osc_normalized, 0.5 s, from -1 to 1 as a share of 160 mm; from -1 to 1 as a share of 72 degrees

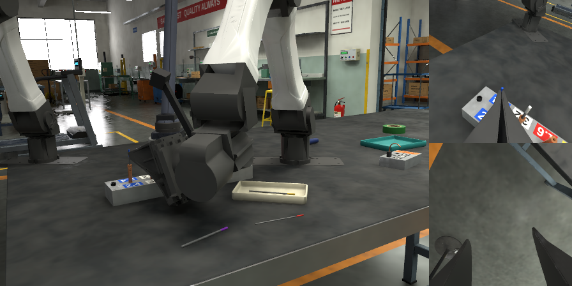R 393 -297 123, 3 -4 -100, 3 100 -4, 75. L 308 29 75, -36 -86 -36, -92 39 -1, 1. Camera 868 246 208, -97 -15 -20, -14 99 -3

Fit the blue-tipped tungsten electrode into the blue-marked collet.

[0.000, 0.000, 0.000, 0.000, 0.000, 0.000, -1.00, -0.005, 0.002, -0.014, 0.006, 0.001, 0.003, 0.62]
